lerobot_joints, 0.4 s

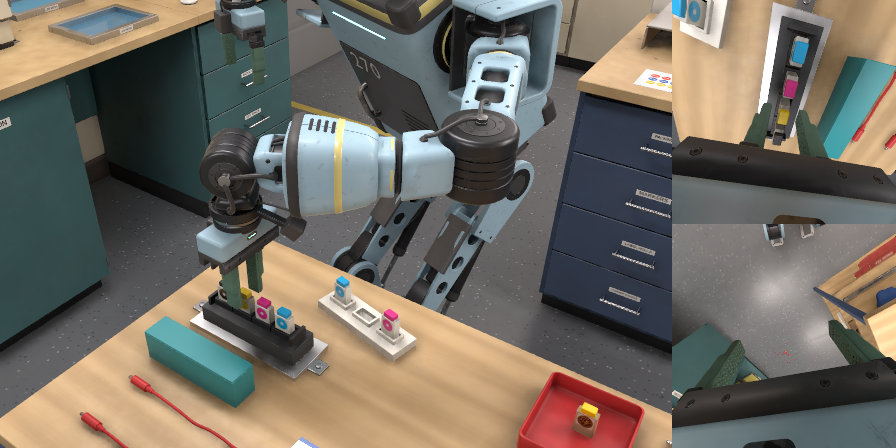R joints 131 37 -80 130 -70 97 -85, 343 -125 211, 0 0 -100, 0 100 0, 110. L joints 115 48 -88 85 88 -90 -32, 574 323 79, 0 0 -100, 93 37 0, 33. Torso joints 393. Camera 875 1045 724, -44 -70 -57, -85 53 0
{"right_j1.pos": 130.9, "right_j2.pos": 37.3, "right_j3.pos": -79.9, "right_j4.pos": 130.0, "right_j5.pos": -70.4, "right_j6.pos": 96.8, "right_j7.pos": -85.1, "right_grip.pos": 100, "left_j1.pos": 114.8, "left_j2.pos": 48.4, "left_j3.pos": -88.0, "left_j4.pos": 84.9, "left_j5.pos": 88.0, "left_j6.pos": -89.7, "left_j7.pos": -31.7, "left_grip.pos": 30, "t1.pos": 392.6}

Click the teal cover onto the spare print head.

{"right_j1.pos": 130.9, "right_j2.pos": 37.3, "right_j3.pos": -79.9, "right_j4.pos": 130.0, "right_j5.pos": -70.5, "right_j6.pos": 96.8, "right_j7.pos": -85.2, "right_grip.pos": 100, "left_j1.pos": 117.4, "left_j2.pos": 43.9, "left_j3.pos": -86.2, "left_j4.pos": 72.9, "left_j5.pos": 88.6, "left_j6.pos": -93.4, "left_j7.pos": -39.2, "left_grip.pos": 62, "t1.pos": 392.6}
